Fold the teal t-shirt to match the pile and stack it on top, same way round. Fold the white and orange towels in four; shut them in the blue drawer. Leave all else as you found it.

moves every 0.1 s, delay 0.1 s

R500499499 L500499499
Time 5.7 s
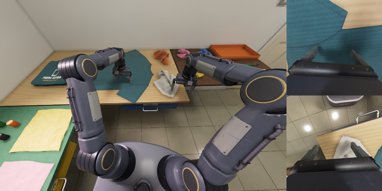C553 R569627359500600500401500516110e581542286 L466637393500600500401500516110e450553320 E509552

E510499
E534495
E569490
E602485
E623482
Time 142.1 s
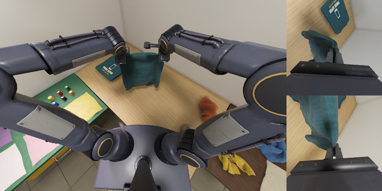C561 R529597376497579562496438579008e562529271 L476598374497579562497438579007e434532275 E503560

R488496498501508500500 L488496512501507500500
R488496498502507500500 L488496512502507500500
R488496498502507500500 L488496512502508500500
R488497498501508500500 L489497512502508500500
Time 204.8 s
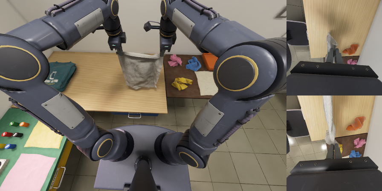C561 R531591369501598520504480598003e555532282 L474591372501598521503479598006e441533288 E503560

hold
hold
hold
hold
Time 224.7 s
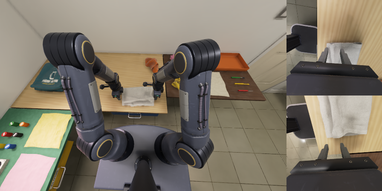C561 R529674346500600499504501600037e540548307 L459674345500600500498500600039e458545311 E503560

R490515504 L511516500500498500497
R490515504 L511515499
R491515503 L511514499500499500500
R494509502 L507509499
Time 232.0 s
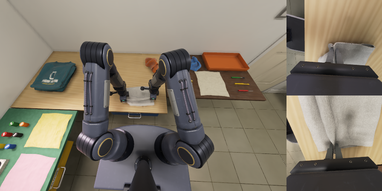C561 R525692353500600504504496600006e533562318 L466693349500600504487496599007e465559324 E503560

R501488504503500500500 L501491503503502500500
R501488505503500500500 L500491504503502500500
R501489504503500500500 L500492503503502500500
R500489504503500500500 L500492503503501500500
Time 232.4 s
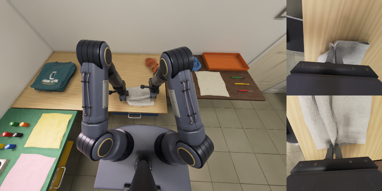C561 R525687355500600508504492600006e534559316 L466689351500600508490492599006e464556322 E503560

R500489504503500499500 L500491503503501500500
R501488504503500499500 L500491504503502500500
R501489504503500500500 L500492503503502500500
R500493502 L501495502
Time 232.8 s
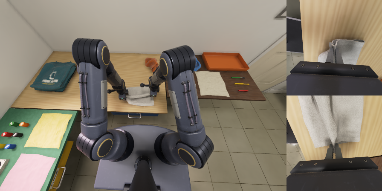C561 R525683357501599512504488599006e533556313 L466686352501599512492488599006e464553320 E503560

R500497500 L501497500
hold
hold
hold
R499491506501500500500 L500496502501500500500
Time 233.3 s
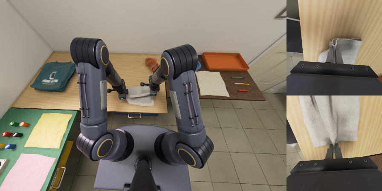C561 R525681358500599514504486599006e533555312 L466685353501599514493486599006e463553319 E503560

R497482512502500500500e504494495 L501493505
R495478514502500500500e504492494 L501492506501501500500
R495479512502500500500 L501493505501501500500
R496482510502500500500 L501493504502501500500
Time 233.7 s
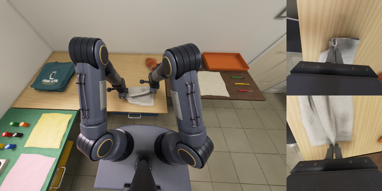C561 R524675362500599516504484599006e535552310 L466683355501599515494485599006e463551318 E503560

R497483509503500500500 L501494503
R498485508 L501494503
R498486507502500500500 L501495503502500500500
R497488506503500500500 L501496502502501501500
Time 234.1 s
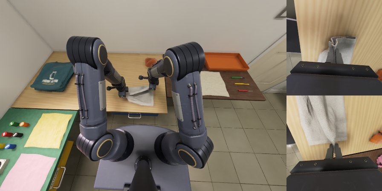C561 R523669366500598518504482598006e535550307 L466681356501599516494484599006e463550317 E503560

R497489505 L501497501
R498491503502500499500 L501497501501501500500
R499492503502500499500 L501497501
R499493502503500500490 L501498500502500500500
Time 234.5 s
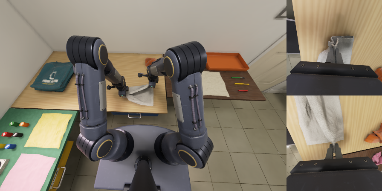C561 R521664369501598521504479598006e534548305 L466679358501598518496482598006e464550316 E503560

R500495501 L501498500502501500500
R500497500502500500500
R500498499503500500500 L500499499501501500500
R500500498504500500500 L500500498503500500500
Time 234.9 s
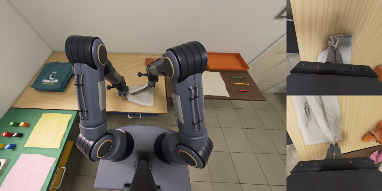C561 R521662370501597524503476597005e533547304 L467679358501598520497480598006e463549316 E503560

R501502496505500500500 L500500498504500500500
R502504494505500500500 L500501497504500500500
R502507491506500500500 L500503496504500500500
R503509489506500499500 L500505494504500500500
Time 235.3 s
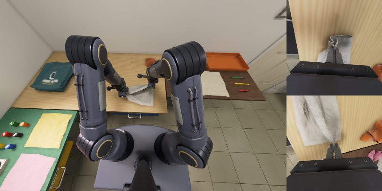C561 R521663368501595530503470595005e532547302 L467679357501597524497476597006e464549315 E503560

R503511487506500499500 L499505493504500500500
R503512486505500500500 L499506493504500500500
R503513485505500500500 L500506493505500500500
R503513485506500500500 L500507493505500500500
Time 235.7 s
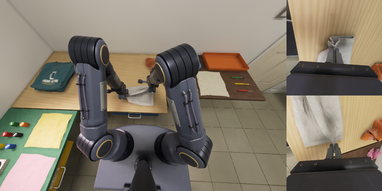C561 R522668364501593537503463593005e527547300 L466682355501595530497470595006e465550317 E503560

R503513485506500500500 L500506493504500500500
R503512486505500500500 L500506493504500500500e498506506
R503512486505500499500 L500505493504500499500e497506506
R502511487505500500500 L499505493503499499500e499506506
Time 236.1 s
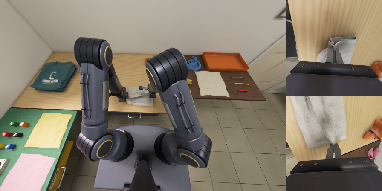C561 R524674358501590544503456590005e521550299 L466684353501593536497464593006e466552319 E503560

R501510488504501500500 L500505494503499500500e502506506
R501511488503500500500 L501505495503499500500e501507506
R501510488503500500500 L500505495e501507506
R501510488504500500500 L500505495502500499500
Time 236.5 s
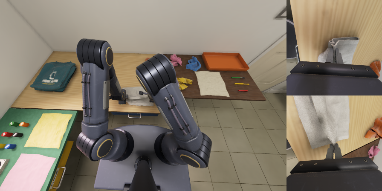C561 R524678353502587549503451587005e514554298 L466687350501592540496460592006e466555321 E503560

R502510489504500500500 L500505495503500499500
R501511489504500500500 L500505495503499500500
R501511489503500500500e482516498 L501504495503499500500
R501510489503500500500e481516496 L501504494502499500500
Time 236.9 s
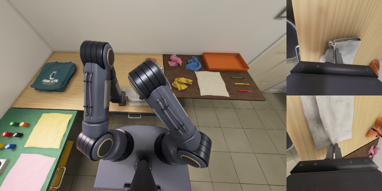C561 R525683349502584553503446584005e508559298 L466689349502590543495457590006e467558324 E503560

R501510488504500500500e483516497 L500505494502499499500
R501511488504500500500e484517499 L500505495503499499500
R501510490503500499500 L500505496
R501506493
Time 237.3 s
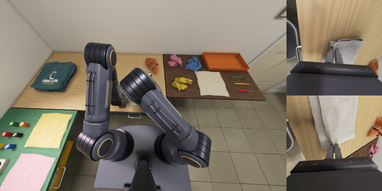C561 R525687344502582557503443582005e501566297 L466691347502589546493454589006e467561326 E503560

R500502497501500500500
hold
hold
R501499499
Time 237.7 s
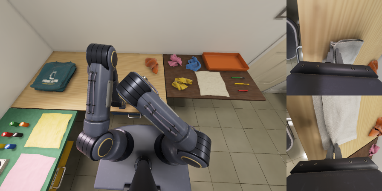C561 R525689343502581558503442581005e498569296 L466692346502588547493454588006e468562327 E503560

hold
R501500498 L500499498
R500502497 L500499497
R500503496 L500499497
R500502496 L501499497
R500500496500500500511 L501499497501500500510
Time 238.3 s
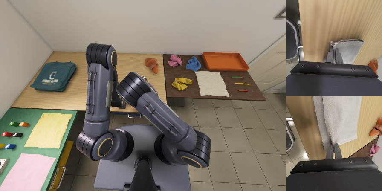C561 R525690342502581558503441581005e498569296 L466692346502589546493454588006e468562327 E503560

L501498497
R500498498500500500527 L500497498500500500526
R500498498 L500496499
R501497498 L500496498
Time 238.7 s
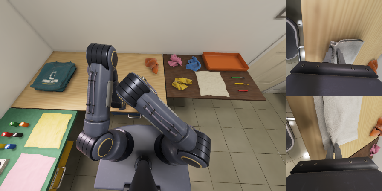C561 R525690341502581558503442581009e497569296 L466691345502588547493453588023e468562327 E503560

R501498498 L500496498
R500498497 L500496497
R500497495498500500500 L500496496499500500500
R500496493496500501500 L500495494498500500500
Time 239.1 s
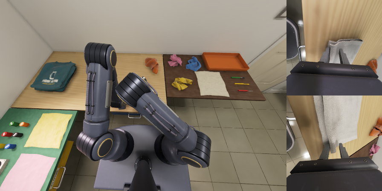C561 R525689341503581558503442581032e497569295 L466690344502588547493454588032e467561326 E503560

R500495492495500501500 L500494493498500501500
R500495491495500500500 L500494493498500501500
R500494491495500500500 L500493493498500500500
R500493492495500500500 L499492493497500500500
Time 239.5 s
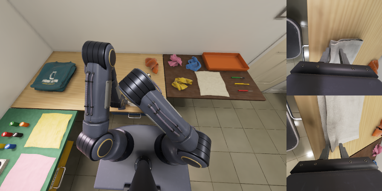C561 R525688338502585553503447585032e501564295 L465688342501590544493456590032e467558323 E503560

R501492494495500500500 L499491494497500500500
R501491496494499500503 L500490496497498500503
R501490499492496499500 L499489498495496499500
R502487500491494499505 L497487500493494499504
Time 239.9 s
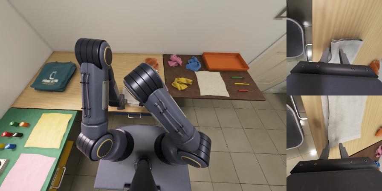C561 R525685335502589546503454589032e507557295 L465685340501591540492460591032e466553319 E503560

R504485501491493498500 L495484502492493499500
R504483502491493498500 L495482501492494499503
R505481502490493498500 L494481501492494498500
R506481502490493498500 L494482501492493498500
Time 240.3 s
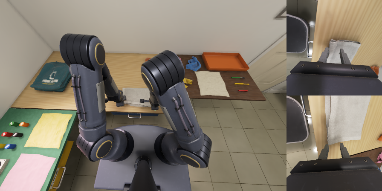C561 R526679336500594534493466594037e520548296 L463679341500595530483470594037e463545311 E503560

R506482503490493498500 L494482502492493499500
R506483503490493499503 L493482502492494499503
R506484503490493499500 L493484502493494498500
R506487503492491498504 L493487502494491499500
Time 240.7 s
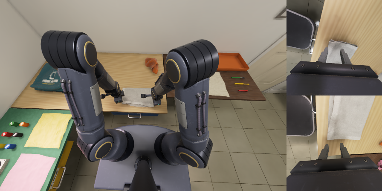C561 R528671337500598520483480596037e536541296 L460671342500598519474482595040e461540304 E503560

R506488504495487498500e525497504 L493489503495488499500
R507490505497484499500e526497504 L493490504497485499500
R507490505498483499500e523499503 L493491505498485499500
R506491506498483499500 L492491505497484499503
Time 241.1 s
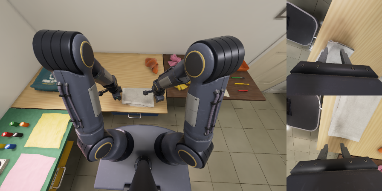C561 R531666340500599511463489592041e549540298 L457666343500599512456489589040e462538301 E503560

R506491506497483499500 L492491506497485499500
R507492507497483499503 L493491507498485499500
R507492508498483499500 L492492508498485500500
R507492509498483499500 L492492509497484500500
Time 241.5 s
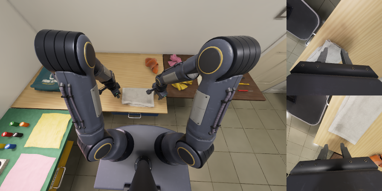C561 R533663342499600508444493582041e555540299 L454663346499600508440493579043e463538300 E503560

R508493509497483499500 L492493509497484499500e509504506
R508493510497483499500 L492494510497485499500
R508494511498483499500 L491494510498485499503
R508495511498483499500 L491495511498485499500
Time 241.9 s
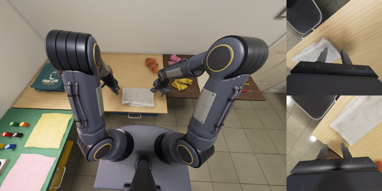C561 R536660346499600504425497566044e561541301 L451660350499600504423497564043e466539302 E503560

R508496511497483499500 L490496511498484499500
R507497509498487499503 L493498509498488499500
R504499504499493499500 L496498505499494500500
R501500500500498500500
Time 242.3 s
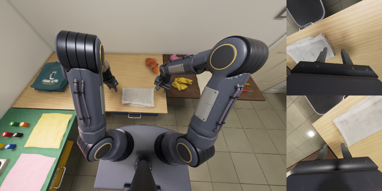C561 R539659351500600500412500547044e565543303 L447659354500600500412500547046e467542306 E503560

L500499499500500500500
R500499499
hold
hold
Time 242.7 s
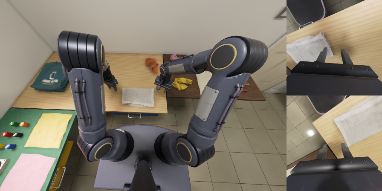C561 R540659351500600500411500546047e565543304 L447659355500600500411500546046e467542306 E503560

hold
R482501501500498500500 L492498498500499500500
R463502503500495500500 L484498497
R453503504500493500500 L478497497500499500500
R455503503500494500500 L478497498500499500500
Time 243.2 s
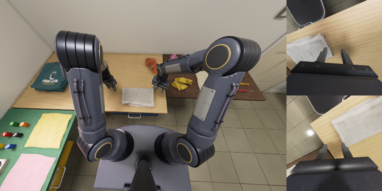C561 R532659352500600500410500543047e561544305 L444658355500600500411500545046e465542306 E503560

R458504503500494500500 L479497498
R458504503501494500500 L480497497500499500500
R461505503501494500500 L480497497500498500500
R462505502500494500500 L479496498e493502502
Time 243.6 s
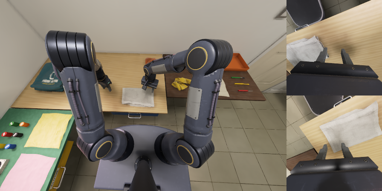C561 R515661354500600500406500535047e551548310 L435658354500600500410500544046e460542306 E503560

R464505503500494500500 L479496498
R465505503500494501500 L480497498500499500500
R467505502500494501500 L480497497
R469506502500494500500 L481497497500498500500
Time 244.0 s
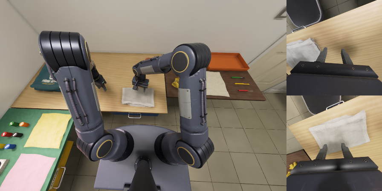C561 R499663355500600500404500526047e541553313 L426656353500600500409500542046e456542307 E503560

R471506502501494500500 L481496498
R472506502501494500500 L480497498500499501500
R474506501500494501500 L480497497501499501500
R476507501500494501500 L480497497
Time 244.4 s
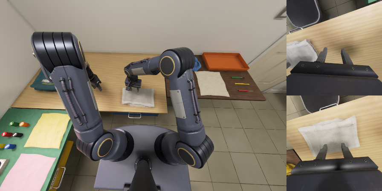C561 R487666356501600500402501518047e533558315 L418655353500600500409500540046e452542307 E503560

R478507501500494500500e488515507 L480496497500499500500
R479507501500493500500 L480496498500498500500
R482507501500494500500 L480497498
R483507500501494501500 L482497498
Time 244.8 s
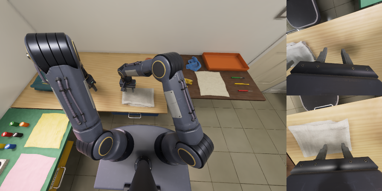C561 R477669357501600500400501509047e527565317 L410654352500600500408500539046e447543307 E503560

R484507499501496500500 L489497498
R486508500500497500500
R487509500500498500500
R488509500500498501500 L501499499500499500500
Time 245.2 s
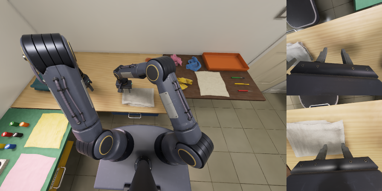C561 R470673357501600500400501503047e522570318 L404654352500600500408500538046e445543307 E503560

R488509499
R489510500500498500500
R490511499500498500500
R492511499501498500500
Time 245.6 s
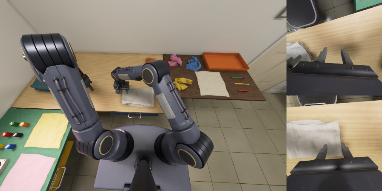C561 R465677358500600500400500500047e518575319 L404654351500600500407500537046e445544308 E503560

R494511499501498500500
R496511499500498500500
R498506500
hold
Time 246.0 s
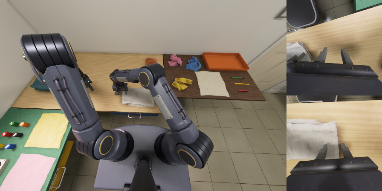C561 R462682358501600500400501497047e515579319 L404654352500600500407500537046e445544308 E503560

hold
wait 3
L502499499
hold
hold
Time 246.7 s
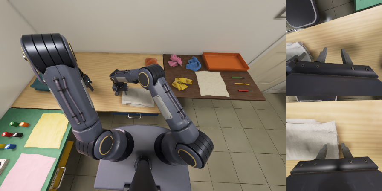C561 R462682358500600500400500497047e515580320 L405654351500600500407500537046e445544307 E503560

hold
R501505500
R502510500500500499500
R502513500500500497500
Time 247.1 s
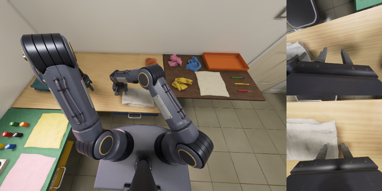C561 R462684358501600500400501497047e514580320 L405654352500600500407500537046e445543308 E503560

R502512500501500497500
R502511500501500498500
R502510500500500498500
R501510500500500498500
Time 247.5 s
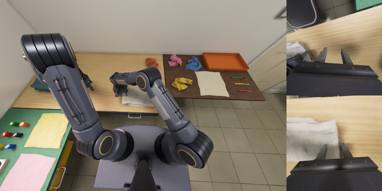C561 R462689358504600500400504497047e512585320 L405654352500600500407500537046e445543307 E503560

R501510499500500498500
R501509499
R501508499500500499500
R501508499
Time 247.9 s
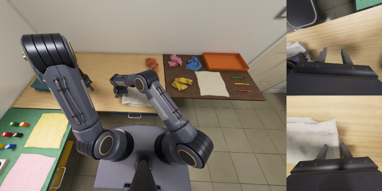C561 R462693358507600500400507497047e510589320 L405654351500600500407500537046e445543307 E503560

R500507499
R500504499
R501502499
hold
hold
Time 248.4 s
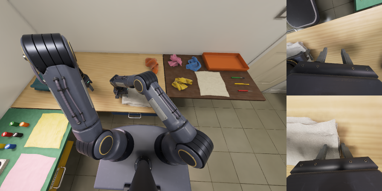C561 R462695358508600500400508497047e509591320 L405654352500600500407500537046e445543308 E503560

R501502499500500501496
R502502499500500501492
hold
R503502499500500500491
hold
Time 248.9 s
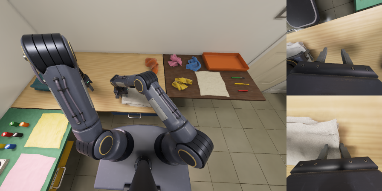C561 R463695359508600500400508497037e509591320 L405654352500600500407500537046e445544308 E503560

R503502499500500501495
hold
R503502498500500501497
R503502498
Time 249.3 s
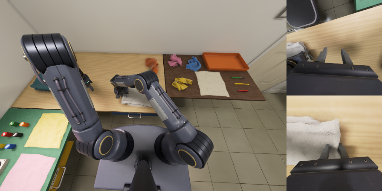C561 R463695359507600500400507497029e510590320 L405654352500600500407500537046e445544308 E503560

R503502499500500500496
R504502499
R503502499500500500496
R504502499
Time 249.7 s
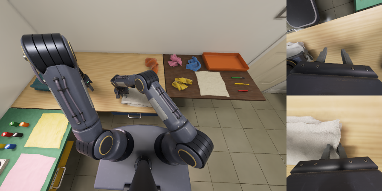C561 R464695359508600500400508497022e510590320 L405654352500600500407500537046e445544308 E503560

R504502499500500501496
hold
R504503498500500500496
hold
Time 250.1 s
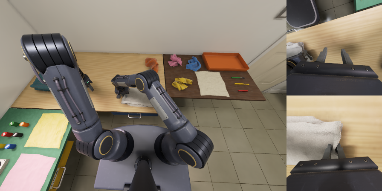C561 R465695359507600500400507497016e511589321 L405654352500600500407500537046e445544308 E503560

R504503499500500500492
R505503499500500500492
R505503498500500500495
R505503498500500500495
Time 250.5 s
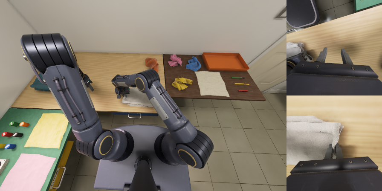C561 R465695359507600501400507497007e511589321 L405654352500600500407500537046e445544308 E503560

hold
R505503499
hold
hold
